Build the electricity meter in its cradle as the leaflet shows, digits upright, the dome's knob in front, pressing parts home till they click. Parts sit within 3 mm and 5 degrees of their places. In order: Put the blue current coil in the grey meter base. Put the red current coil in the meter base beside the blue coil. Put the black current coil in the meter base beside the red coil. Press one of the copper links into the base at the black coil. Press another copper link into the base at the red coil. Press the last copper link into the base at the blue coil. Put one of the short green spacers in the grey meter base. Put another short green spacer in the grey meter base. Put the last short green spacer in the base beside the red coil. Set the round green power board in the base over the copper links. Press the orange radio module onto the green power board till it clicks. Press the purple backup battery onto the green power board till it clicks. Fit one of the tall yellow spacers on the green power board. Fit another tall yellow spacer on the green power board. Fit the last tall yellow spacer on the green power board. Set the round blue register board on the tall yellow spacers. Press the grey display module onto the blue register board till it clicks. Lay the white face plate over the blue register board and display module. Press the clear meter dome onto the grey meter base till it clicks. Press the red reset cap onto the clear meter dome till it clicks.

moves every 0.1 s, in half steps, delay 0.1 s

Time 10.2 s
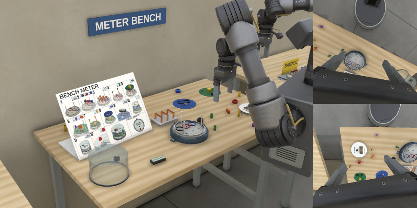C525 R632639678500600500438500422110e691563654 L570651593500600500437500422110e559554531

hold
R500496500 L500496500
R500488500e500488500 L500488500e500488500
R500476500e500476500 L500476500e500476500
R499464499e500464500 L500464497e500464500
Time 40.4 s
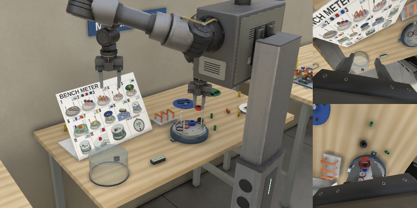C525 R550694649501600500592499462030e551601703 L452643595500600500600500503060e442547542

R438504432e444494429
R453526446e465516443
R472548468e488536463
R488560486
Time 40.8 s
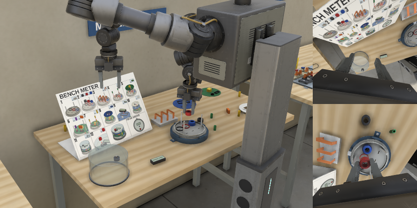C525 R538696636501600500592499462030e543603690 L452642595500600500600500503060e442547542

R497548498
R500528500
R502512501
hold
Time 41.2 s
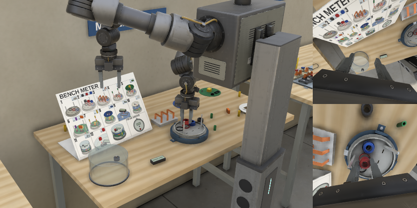C525 R538705635500600500592499462030e544609689 L452642596500600500600500503060e442547542

hold
hold
R500504500
R499508502
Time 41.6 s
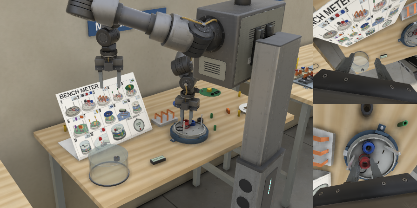C525 R538706635500600500592500462030e544609689 L452642595500600500600500503060e442547542

R500514500
R500518500
R500516500
R500510503
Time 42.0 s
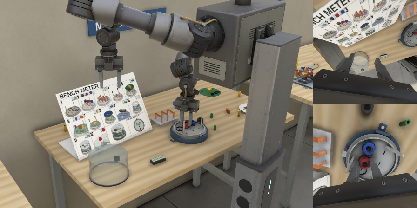C525 R537709635500600500592499462030e545611689 L452642595500600500600500503060e442547542

R500506500
hold
hold
R501502498498500499511
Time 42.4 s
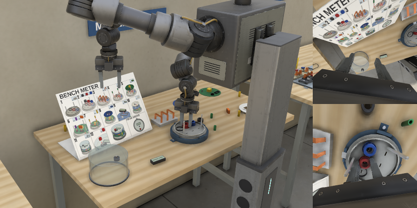C525 R537710635500600500592500462030e545612689 L452642595500600500600500503060e442547542

hold
hold
hold
R500494500
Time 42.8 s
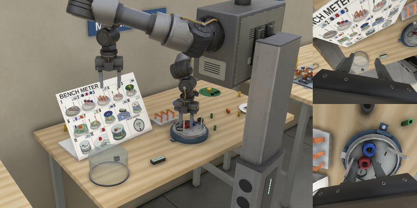C525 R537710635501600499592499462041e546612689 L452642595500600500600500503060e442547542

R500484500
R502468501500496500500
R503452502500486500500
R504442508502470501500
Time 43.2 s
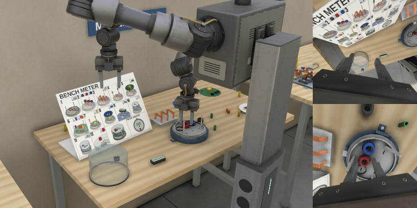C525 R538704635501600499594499466041e544608690 L452642595500600500600500503060e442547542

R509440512500452500500
R513444515500436500507e491440515
R517450518500428500500e493442515
R520460523500424500500e501454518
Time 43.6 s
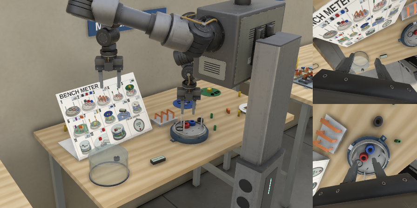C525 R540692638501600500600500508048e542596693 L452642595500600500600500503060e442546542

R522470527500424500500e507464523
R524482531500422500500e512472527
R527498534500424500500
R532516537500424500500
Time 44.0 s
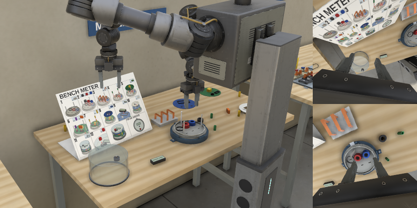C525 R545688644500600500580500560048e545590698 L452642595500600500600500503060e442546542

R534534541500422500500
R536548545500422500500
R537558546500422500500
R537560546500424500500e567562547
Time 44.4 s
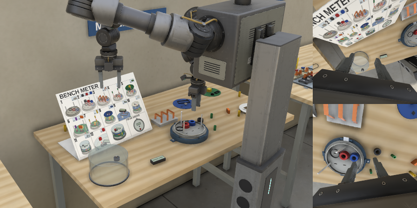C525 R552697654501600500535500593048e553597707 L452642595500600500600500503060e442547542

R536560545499428502500e583570549
R531548539499440502500e577556541
R522534527502456501500e550536526
R512520514502474501500e524516511
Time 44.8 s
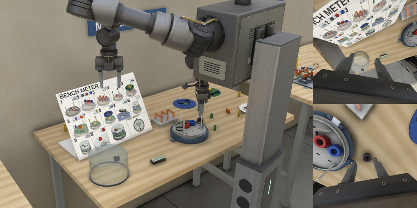C525 R559707662500600500492500600048e568609715 L452642596500600500600500503060e442547542

R504508505
hold
hold
hold
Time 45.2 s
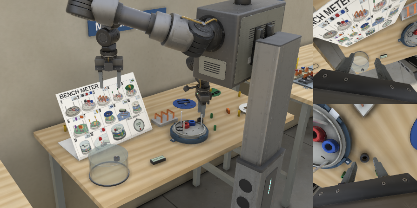C525 R559709662500600501488499599048e569609716 L452643595500600500600500503060e442546542

R500508500498500499500
R498520499
R498530499
R498534499
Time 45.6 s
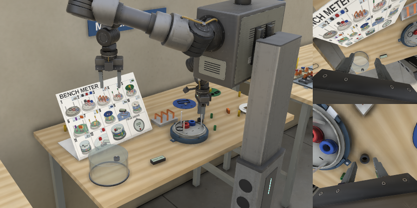C525 R559712662500600500488500599048e570612715 L452642595500600500600500503060e442546542

R500530500
R499520502e516522499
R500510500e514518501
hold
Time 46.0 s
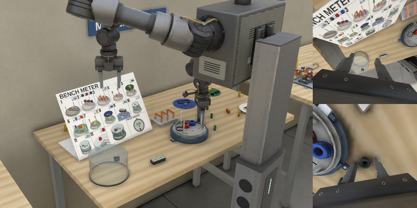C525 R559717662501600500488500599048e573616714 L452642595500600500600500503060e442547542

hold
R500498500500500500460
R500498500500500500460
R500500500500500500460
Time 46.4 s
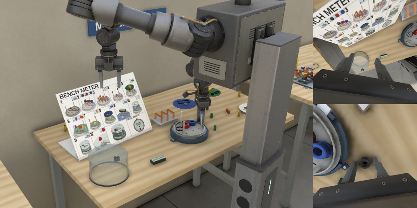C525 R559717662501600500488500599045e573616715 L452642595500600500600500503060e442547542

R500500500500500500460
R500500500500500500469
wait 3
R500492500
R500480500
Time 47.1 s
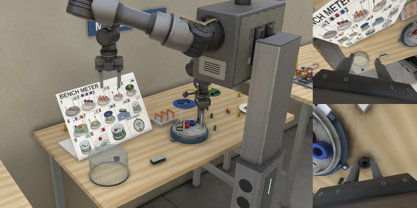C525 R559717662501600500488500599030e573616715 L452642595500600500600500503060e442547542

R496462495
R493444487
R487430475
R478420466
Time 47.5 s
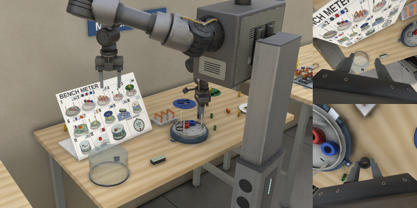C525 R558707661500600500488500599030e567609714 L452642596500600500600500503060e442547542

R470416457e427436467
R465418450500498500500e423432456
R455430443500494500500e418426442
R449444438498490499500e423426433
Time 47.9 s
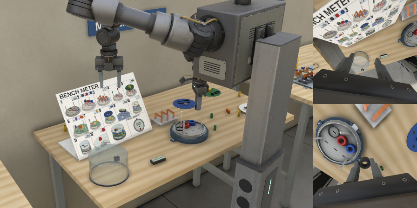C525 R551690651500600500487500599030e551595705 L452643595500600500600500503060e442547542

R439460435500486497500e432446428
R434480434500484500500e446476429
R436504438500488500500e459500436
R445528447
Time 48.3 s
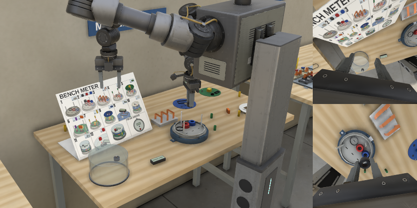C525 R538683637501600500477500597030e539588690 L452642595500600500600500503060e442547542

R461556462499506502500e491558463
R474576478499514502500e504576475
R487580487499516502500
R492568494499514502500
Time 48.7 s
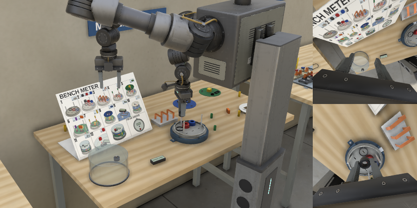C525 R530696630502600500482501598030e538601683 L452643595500600500600500503060e442547542

R497548498
R498526499502504501500
R501510498
R500502500
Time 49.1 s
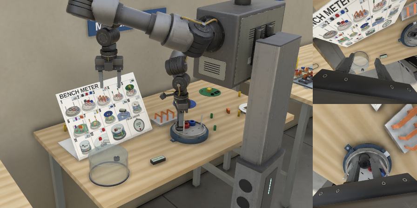C525 R530705629501600500487500599030e540607682 L452642595500600500600500503060e442547542

hold
hold
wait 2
R501502498
R501506498
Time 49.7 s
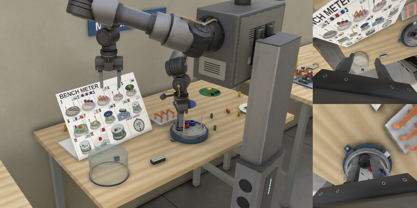C525 R530705629501600500487500599030e540607682 L452642595500600500600500503060e442547542

R503510500
R502512501
R500514500
R501516498e512524501
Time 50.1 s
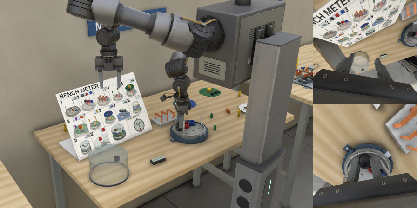C525 R530707629501600500487500599030e540609681 L452642595500600500600500503060e442547542

R501512498e513526503
R500508500e512522504
hold
hold
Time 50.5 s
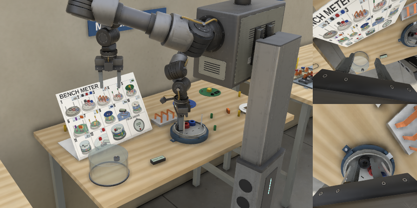C525 R530709629501600500487500599030e542613682 L452642595500600500600500503060e442547542

hold
R502502501500500500511
hold
hold
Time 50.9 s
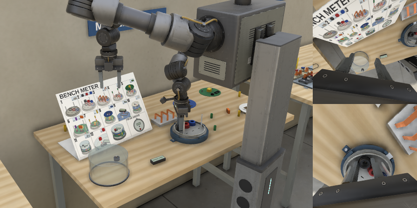C525 R530710629501600500487500599041e542613682 L452643595500600500600500503060e442547542

hold
hold
R500490500
R500480500500502500500
R494468505500506500500
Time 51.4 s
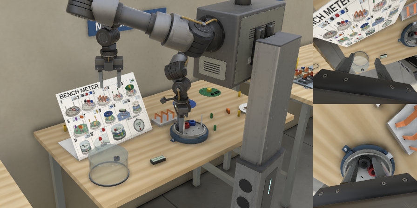C525 R530708629501600500487500599041e542612682 L452642595500600500600500503060e442547542

R486462512500514500500
R470464525500528500500
R460474540500544500487
R448486551500558500500
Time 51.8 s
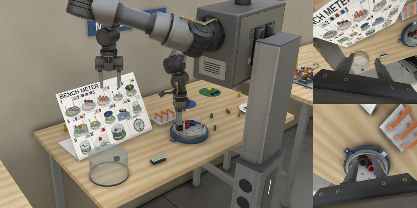C525 R525701633500600500503500600041e542607686 L452642595500600500600500503060e442547542

R444494560500566500500
R442498566500568500500
R446502567500568500500
R450502562502564501500
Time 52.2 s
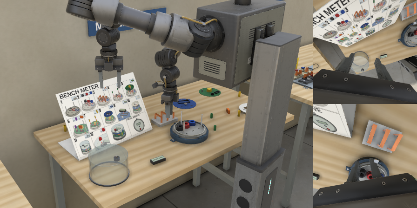C525 R514700646501600499549500587028e545606692 L452642595500600500600500503060e442547542

R457502553502556501500
R468502538499542502500
R478502526499528502500
R490500513502514501500
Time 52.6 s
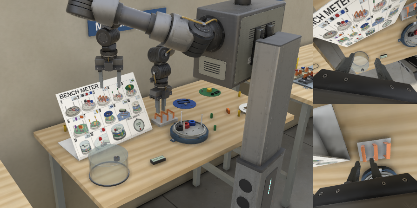C525 R505701656500600499577501564028e546607693 L452642595500600500600500503060e442547542

R498500503
hold
hold
R501510498
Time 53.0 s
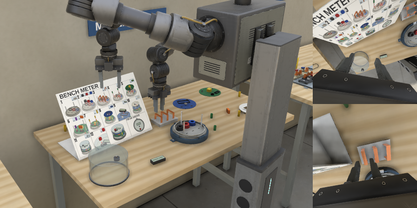C525 R504701657500600500579500561028e546607693 L452642595500600500600500503060e442547542

R501520498
R502530497
R501534498500502500500
R500530497
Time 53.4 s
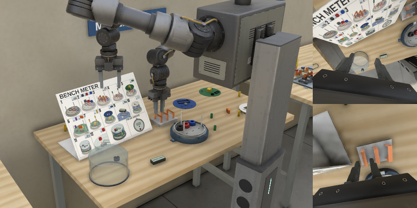C525 R505705656500600500579500561028e546611691 L452642595500600500600500503060e442547542

R500520500
R500510500
hold
hold
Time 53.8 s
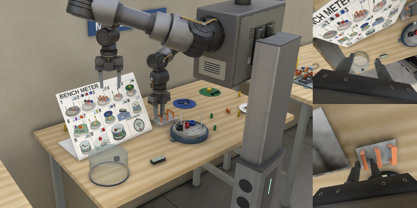C525 R505709656500600500580500560028e547613690 L452642595500600500600500503060e442547542

R500500500500500500472
hold
hold
hold
